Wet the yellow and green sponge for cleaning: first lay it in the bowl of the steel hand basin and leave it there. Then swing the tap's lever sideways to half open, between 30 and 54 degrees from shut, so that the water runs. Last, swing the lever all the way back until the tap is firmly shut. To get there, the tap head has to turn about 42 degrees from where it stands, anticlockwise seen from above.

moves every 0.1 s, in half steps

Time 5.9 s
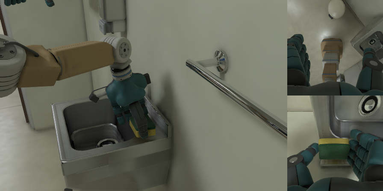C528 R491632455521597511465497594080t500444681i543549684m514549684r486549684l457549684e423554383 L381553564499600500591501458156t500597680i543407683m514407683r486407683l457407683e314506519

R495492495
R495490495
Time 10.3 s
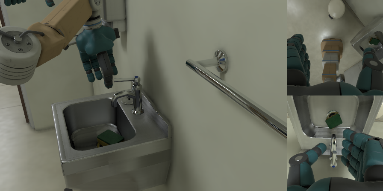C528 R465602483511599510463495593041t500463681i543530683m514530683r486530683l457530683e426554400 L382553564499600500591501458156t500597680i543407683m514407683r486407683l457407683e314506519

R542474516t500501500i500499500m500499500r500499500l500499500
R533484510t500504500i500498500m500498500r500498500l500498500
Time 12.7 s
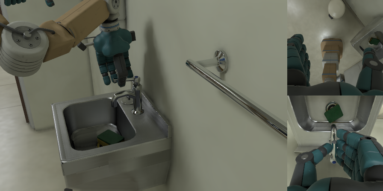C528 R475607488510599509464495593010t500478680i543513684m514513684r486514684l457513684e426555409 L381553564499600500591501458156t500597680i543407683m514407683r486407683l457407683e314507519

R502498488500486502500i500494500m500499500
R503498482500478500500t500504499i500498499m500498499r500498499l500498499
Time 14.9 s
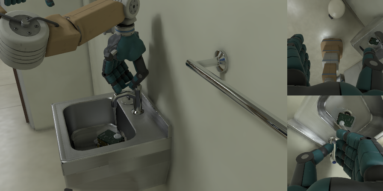C528 R483607479500599514410494543007t500481680i543513684m514513684r486513684l457513684e430548403 L381553564499600500591501458156t500597680i543407683m514407683r486407683l457407683e314506519

hold
hold
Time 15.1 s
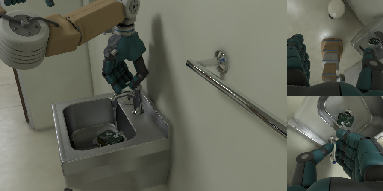C528 R483607479500599514410494543007t500481680i543513684m514513684r486513684l457513684e430548403 L381553564499600500591501458156t500597680i543407683m514407683r486407683l457407683e314506519

hold
hold
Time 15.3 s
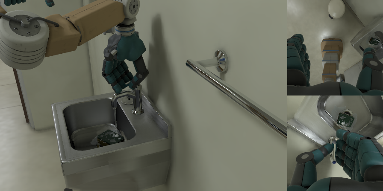C528 R483607479500599514410494543007t500481680i543513684m514513684r486513684l457513684e430548403 L381553564499600500591501458156t500597680i543407683m514407683r486407683l457407683e314506519

hold
hold
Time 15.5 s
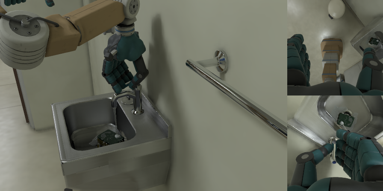C528 R483607479500599514410494543007t500481680i543513684m514513684r486513684l457513684e430548403 L381553564499600500591501458156t500597680i543407683m514407683r486407683l457407683e314506519

hold
hold
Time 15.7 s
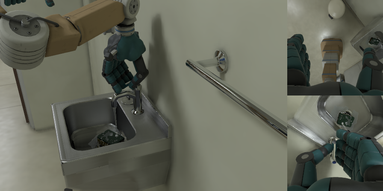C528 R483607479500599514410494543007t500481680i543513684m514513684r486513684l457513684e430548403 L381553564499600500591501458156t500597680i543407683m514407683r486407683l457407683e314507519

hold
hold
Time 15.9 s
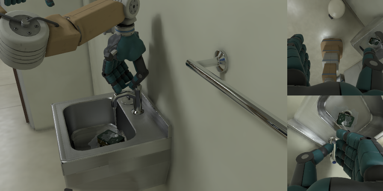C528 R483607479500599514410494543007t500481680i543513684m514513684r486513684l457513684e430548403 L381553564499600500591501458156t500597680i543407683m514407683r486407683l457407683e314507519

Rt500510496m500493497r500492497l500492497
hold
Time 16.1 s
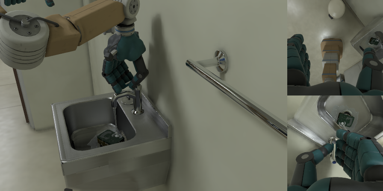C528 R483607479500599514410494543007t500481680i543513684m514513684r486513684l457513684e430548403 L381553564499600500591501458156t500597680i543407683m514407683r486407683l457407683e314507519

hold
hold
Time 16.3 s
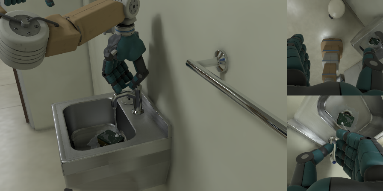C528 R483607479500599514410494543007t500481680i543513684m514513684r486513684l457513684e430548403 L381553564499600500591501458156t500597680i543407683m514407683r486407683l457407683e314507519

hold
R501494494498508498500
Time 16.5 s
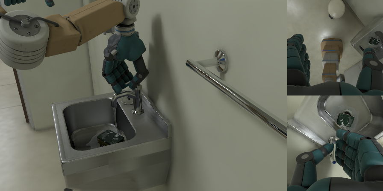C528 R483607479500599514410494544007t500481680i543513684m514513684r486513684l457513684e430548403 L381553564499600500591501458156t500597680i543407683m514407683r486407683l457407683e314507519

R499494496496516497500
R492494499496526497500
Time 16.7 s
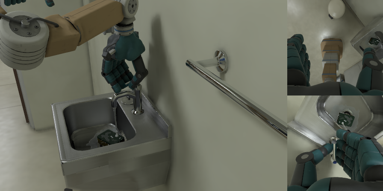C528 R483607479501599513413495549008t500480680i543513684m514513684r486513684l457513684e430548404 L381553564499600500591501458156t500597680i543407683m514407683r486407683l457407683e314507519

R487494502498534498500
R487494506498538498500
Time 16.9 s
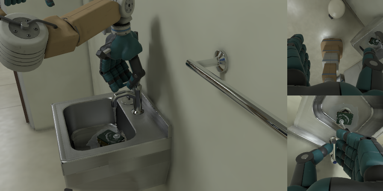C528 R481607480503599513420495559008t500480680i543513684m514513684r486513684l457513684e430549403 L381553564499600500591501458156t500597680i543407683m514407683r486407683l457407683e314507519

R486496508498540498500
R486496510498542498500
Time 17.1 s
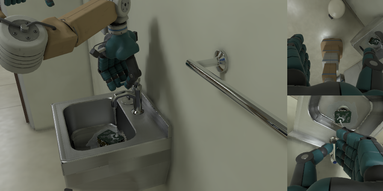C528 R479607482506599512429496570008t500480680i543513684m514513684r486513684l457513684e429550404 L381553564499600500591501458156t500597680i543407683m514407683r486407683l457407683e314507519

R486496510498542500500
R488496510498540500500
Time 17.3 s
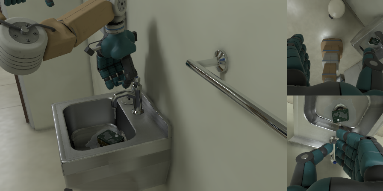C528 R478607483507599511439495579008t500480680i543513684m514513684r486513684l457513684e428552405 L381553564499600500591501458156t500597680i543407683m514407683r486407683l457407683e314506518

R490496510500538500500
R492496511500536500500
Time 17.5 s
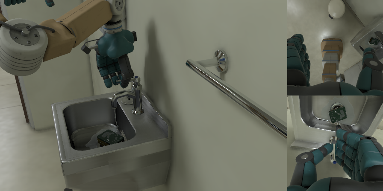C528 R477607485508599511450495586008t500480680i543513684m514513684r486513684l457513684e428553406 L381553564499600500591501458156t500597680i543407683m514407683r486407683l457407683e314506518

R492496509498532500500
R495496507498528498500
